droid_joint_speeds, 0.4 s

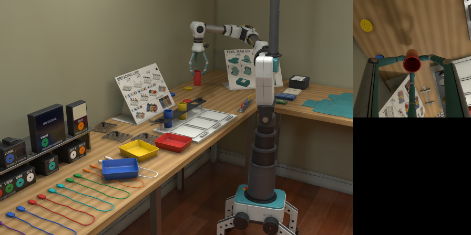R joints 116 66 -102 98 -80 98 96, 495 -334 1045, 0 -1 -100, -44 90 -1, 44, tips 0 -28 199, 24 15 199, -24 14 199. Torso joints 328. Base. Camera -186 2384 1794, 27 -89 -35, -96 -29 0

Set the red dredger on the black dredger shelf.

[-0.08, -0.44, 0.10, 0.28, 0.14, -0.14, 0.71, 0.84, 0.000, 0.000, 0.000, 0.000, 0.000, 0.000, 0.000, 0.000, 0.000, 0.000, 0.000, 0.000, 0.000]
